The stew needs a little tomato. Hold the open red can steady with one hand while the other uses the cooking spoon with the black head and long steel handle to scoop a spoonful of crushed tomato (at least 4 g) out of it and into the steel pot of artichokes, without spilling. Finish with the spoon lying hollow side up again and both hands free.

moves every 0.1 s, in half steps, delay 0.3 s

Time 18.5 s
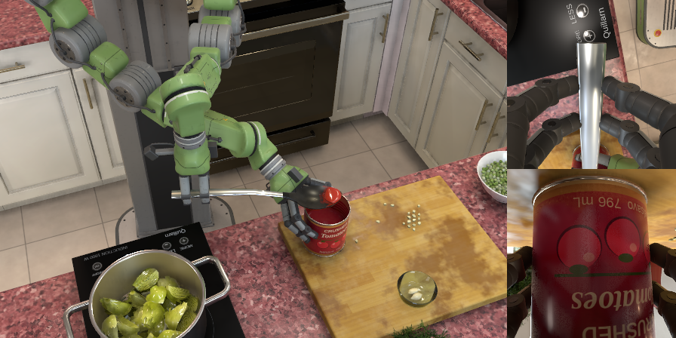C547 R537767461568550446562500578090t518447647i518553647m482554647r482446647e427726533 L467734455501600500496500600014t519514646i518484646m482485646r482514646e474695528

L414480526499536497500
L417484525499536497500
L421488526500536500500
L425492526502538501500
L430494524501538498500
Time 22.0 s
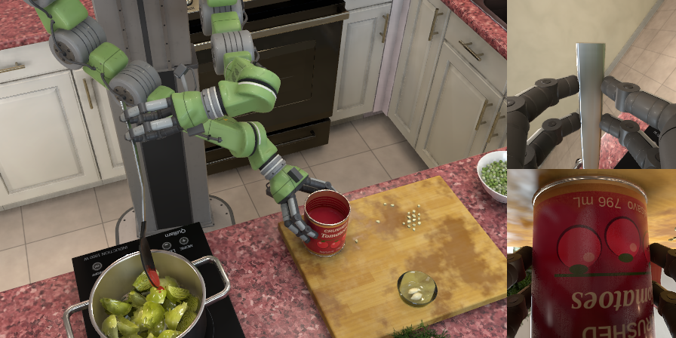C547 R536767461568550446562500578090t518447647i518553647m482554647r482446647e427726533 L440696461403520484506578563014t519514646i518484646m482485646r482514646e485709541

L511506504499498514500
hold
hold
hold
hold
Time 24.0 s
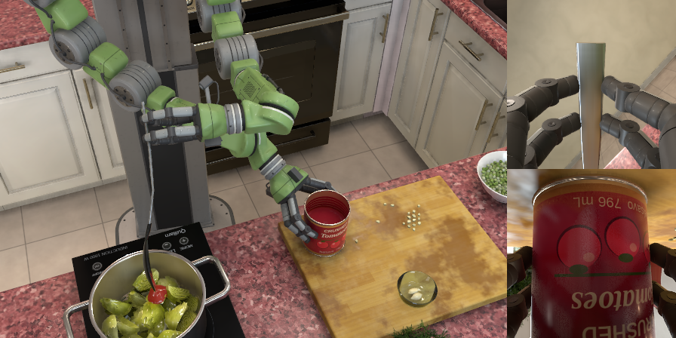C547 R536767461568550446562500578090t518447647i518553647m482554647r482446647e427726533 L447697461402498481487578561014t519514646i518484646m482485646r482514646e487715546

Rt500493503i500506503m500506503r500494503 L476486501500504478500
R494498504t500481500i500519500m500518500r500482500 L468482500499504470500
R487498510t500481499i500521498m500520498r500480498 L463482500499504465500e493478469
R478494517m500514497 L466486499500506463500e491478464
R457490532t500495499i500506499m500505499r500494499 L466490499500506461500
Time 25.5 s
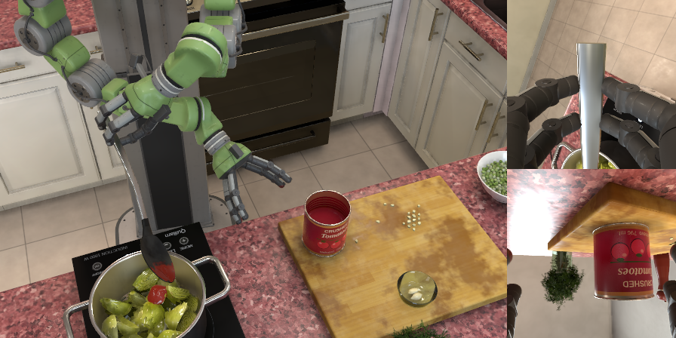C547 R500762474562553442568500573126t518426646i518574647m482574647r482426647e397736549 L430699460431572493556559559014t518514646i518484646m482485646r482514646e477697530

R405480490503512503500 L502534505497500464500
R411482490503510503500 L519540506494496467500
R419482491501510503500 L537546504490490470500
R440486493 L554554500487484473500
R465492497500504500500 L565562498484480474500
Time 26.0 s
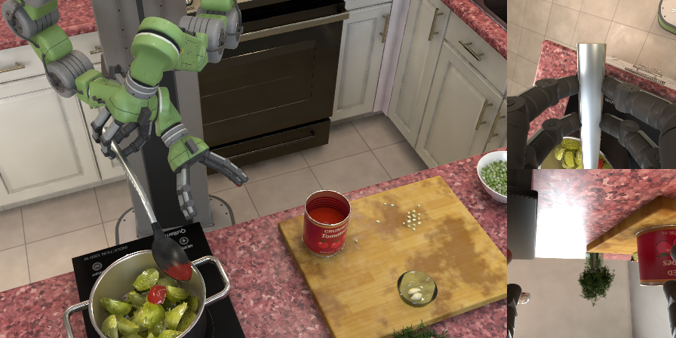C547 R474757472555556438575499566126t518426646i518574647m482574647r482426647e381736558 L430708461459591494574537557014t518514646i518484646m482485646r482514646e469691529

R484496498500504500500 L572566492487478478500e509560527
Re499492502 L574568488489480478500e512548524
L577566486492480477500e511538522
Re500496500 L579566484494480478500e512542513
R499500504 L580566483496480479500
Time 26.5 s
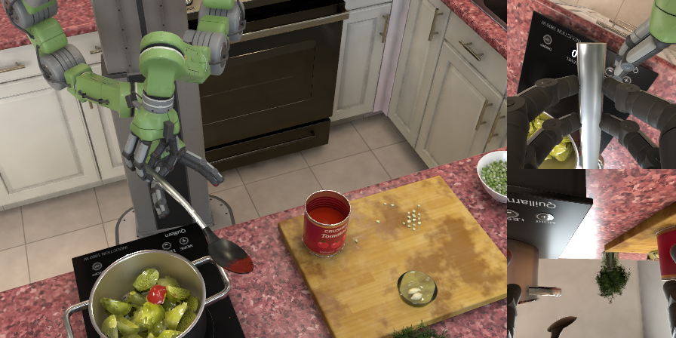C547 R462755470552556436578499562126t518426646i518574647m482574647r482426647e376735564 L447725459483596479571527566014t518514646i518484646m482485646r482514646e470704535

L580564483499482482500
L581562481500482483500
L582562479502480484500
L581562476503480486500
L579564474504480489500
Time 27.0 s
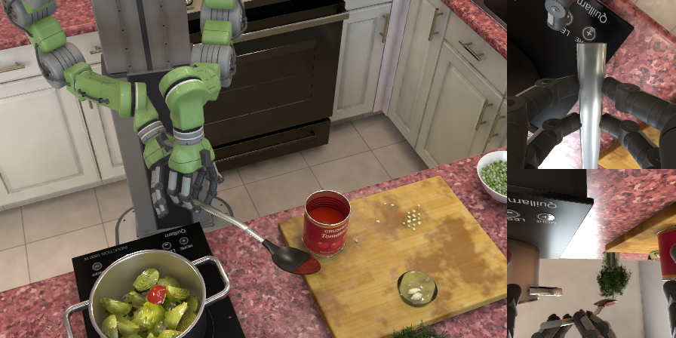C547 R462755470551557436578500562126t518426646i518574647m482574647r482426647e375733564 L470743454505597475562516577014t518514646i518484646m482485646r482514646e474716538

L575568474506480490500
L571572473508480490500
L558572474507482494500
L543570478506486496500
L529564488503490497500
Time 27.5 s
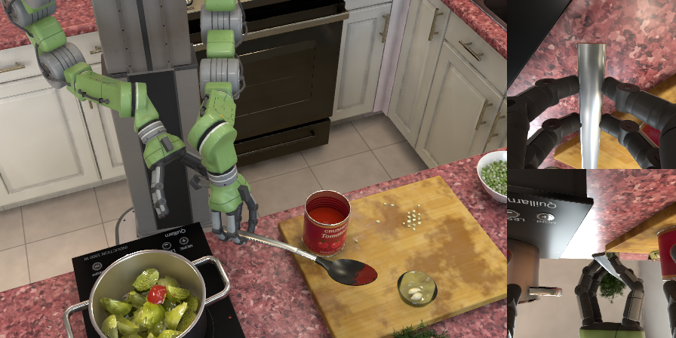C547 R462755470551557436578500562126t518426646i518574647m482574647r482426647e375733564 L492762447520597484548505588014t518514646i518484646m482485646r482514646e478721532

L513552494
L504540500497498501500
L499530502
L499520502
L499514502500500500500
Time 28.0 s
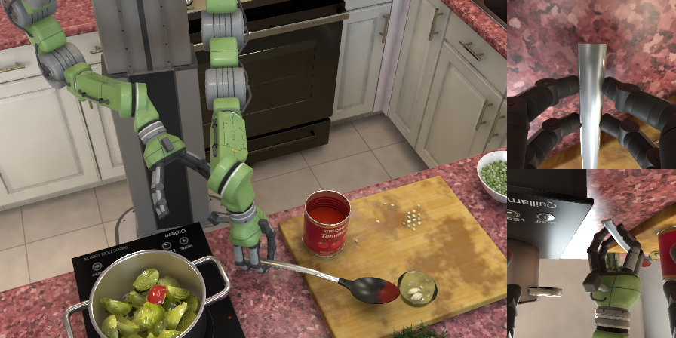C547 R462755470551557436578500562126t518426646i518574647m482574647r482426647e375733564 L501780442523597491539499592014t518514646i518484646m482485646r482514646e481723525

L499508502
L497504501
hold
L499498502
hold
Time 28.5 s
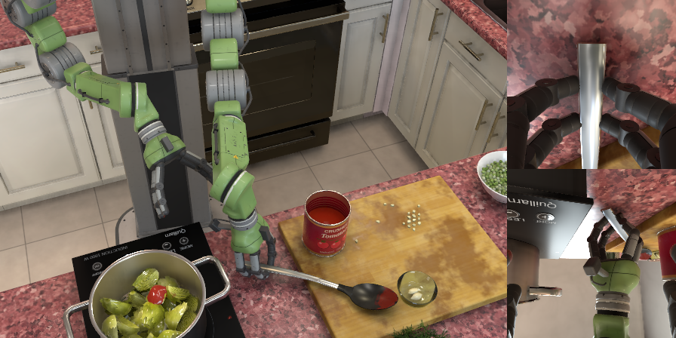C547 R462755470551557436578500562126t518426646i518574647m482574647r482426647e375733564 L501785442522597491538500592014t518514646i518484646m482485646r482514646e482724525

hold
hold
hold
L501498503
L504498501
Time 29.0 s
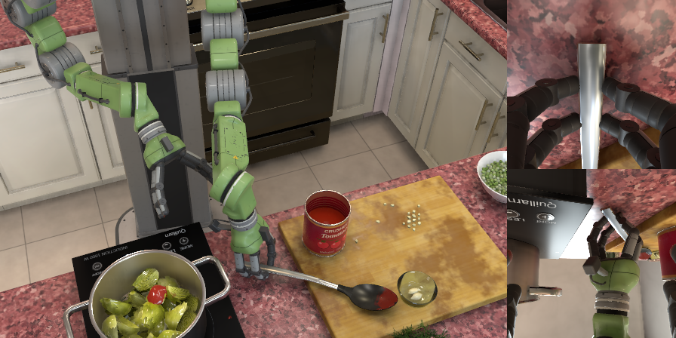C547 R462755470551557436578500562126t518426646i518574647m482574647r482426647e375733564 L501785442522597491538500592014t518514646i518484646m482485646r482514646e482724525

hold
hold
hold
hold
hold
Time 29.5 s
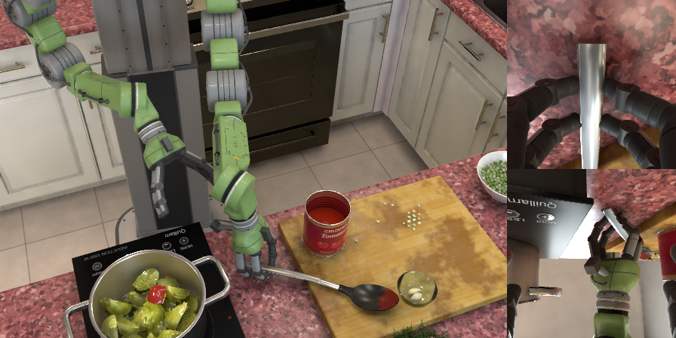C547 R462755470551557436578500562126t518426646i518574647m482574647r482426647e375733564 L501785442522597491538500592014t518514646i518484646m482485646r482514646e482724525

hold
hold
L499498504500500500500t501474487i500538477m500538476r500463476
Lt500489496i500518493m500518493r500483493
L499498502t500501500i500500501m500500501r500500501
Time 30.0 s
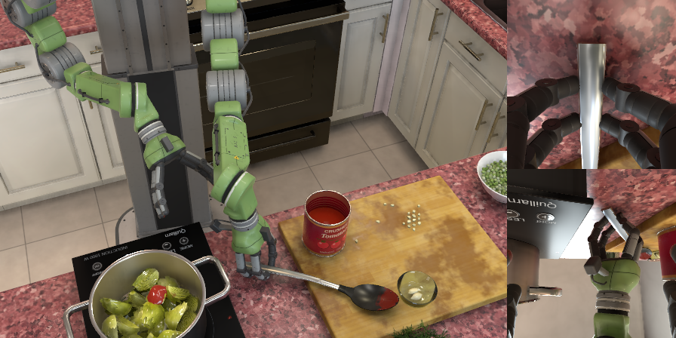C547 R462755470551557436578500562126t518426646i518574647m482574647r482426647e375733564 L501785442522597491538500592014t518514646i518484646m482485646r482514646e482724525

Li500499500m500499500r500501500
Lt500501499i500499499m500499499r500501499
Lt500501499i500499499m500499499r500501499
Lt500504499i500496499m500496499r500504499
Lt500511500i500489500m500489500r500511500
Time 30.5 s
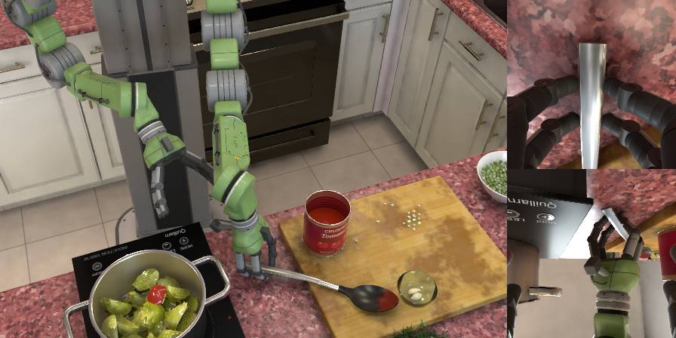C547 R462755470551557436578500562126t518426646i518574647m482574647r482426647e375733564 L501785442522597491538500592019t518517647i518482647m482482647r482517647e482724525

Lt500515500i500485500m500485500r500515500
Lt500517501i500483501m500483501r500517501
Li500489500m500488500
hold
Lr500503500
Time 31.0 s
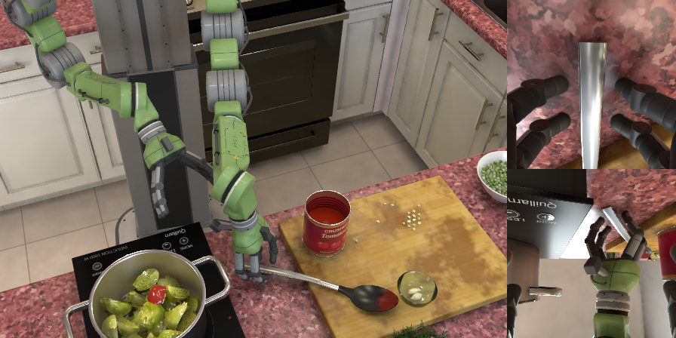C547 R462755470551557436578500562126t518426646i518574647m482574647r482426647e375733564 L501785442522597491538500592043t518529646i518471646m482471647r482528646e482724525

hold
hold
hold
hold
L499494502
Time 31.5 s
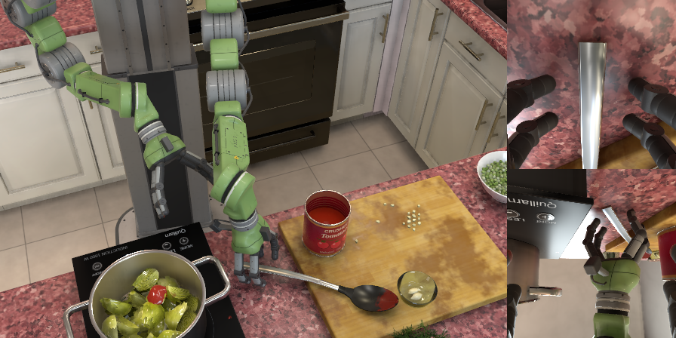C547 R462755470551557436578500562126t518426646i518574647m482574647r482426647e375733564 L501785442522597491538500592060t518538647i518462646m482462647r482537647e482724525

L497488503
L494478504
L491468505
L489448506
L486430509
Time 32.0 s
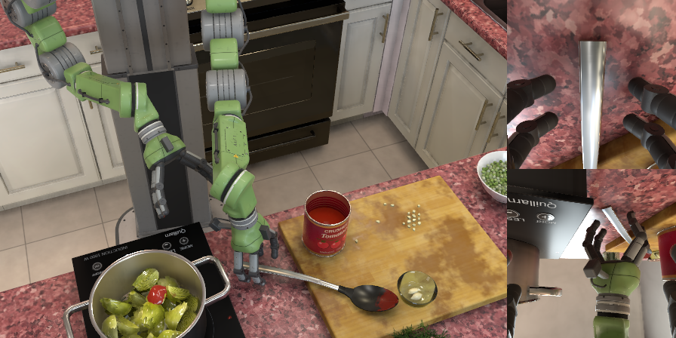C547 R462755470551557436578500562126t518426646i518574647m482574647r482426647e375733564 L501783442522597491538500592060t518538647i518462646m482462647r482538647e482724525

L481422510
L481420510
L484432509
L489452506
L494474504
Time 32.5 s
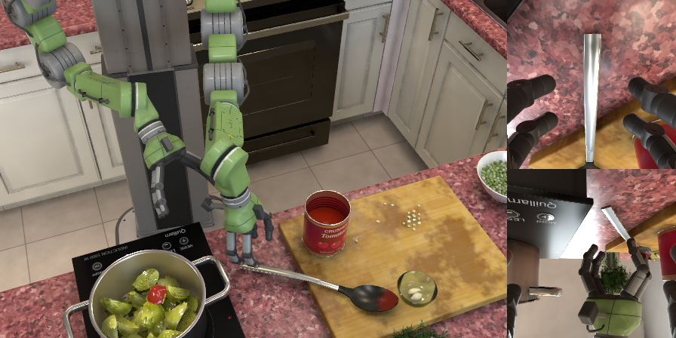C547 R462755470551557436578500562126t518426646i518574647m482574647r482426647e375733564 L497767444522597490539500592060t518538647i518462646m482462647r482538647e480720526

hold
hold
hold
hold
L499498502
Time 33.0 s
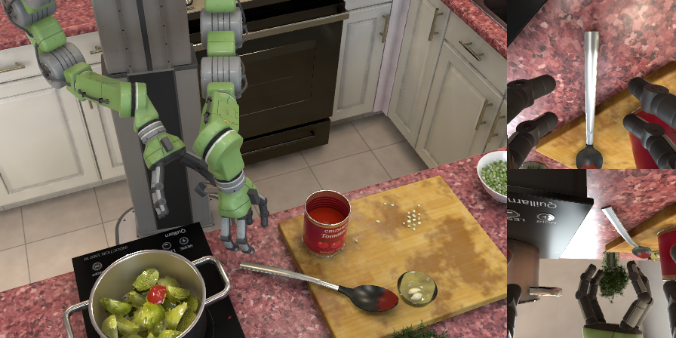C547 R462755470551557436578500562126t518426646i518574647m482574647r482426647e375733564 L495758445522597491538500592060t518538647i518462646m482462647r482538647e480715526

hold
hold
hold
hold
hold
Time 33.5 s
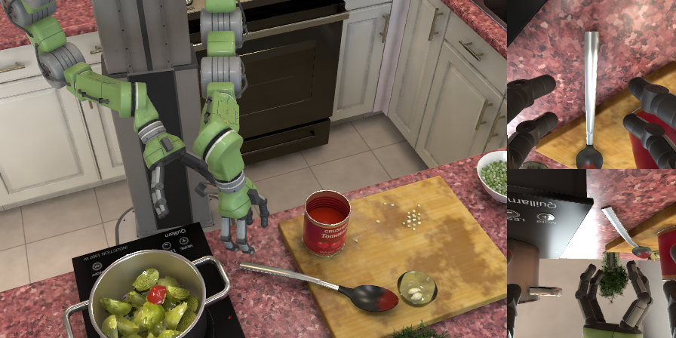C547 R462755470551557436578500562126t518426646i518574647m482574647r482426647e375733564 L495758445522597491538500592060t518538647i518462646m482462647r482538647e480715526

hold
hold
hold
hold
hold
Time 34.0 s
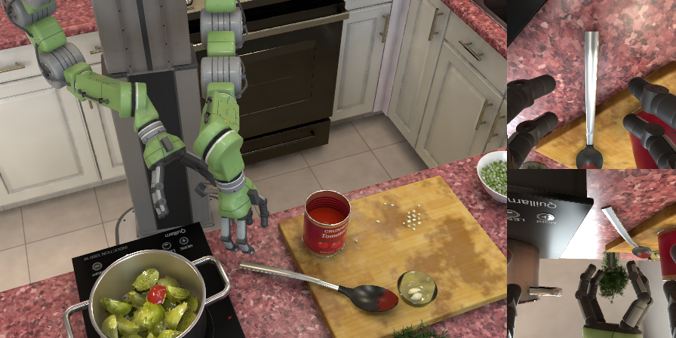C547 R462755470551557436578500562126t518426646i518574647m482574647r482426647e375733564 L495758445522597491538500592060t518538647i518462646m482462647r482538647e480715526

hold
hold
hold
hold
hold
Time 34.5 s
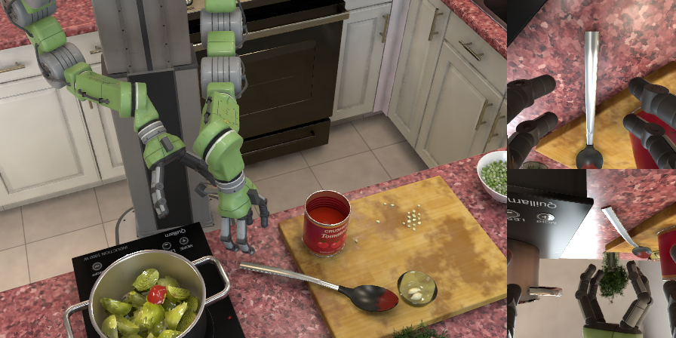C547 R462755470551557436578500562126t518426646i518574647m482574647r482426647e375733564 L495758445522597491538500592060t518538647i518462646m482462647r482538647e480715526

done
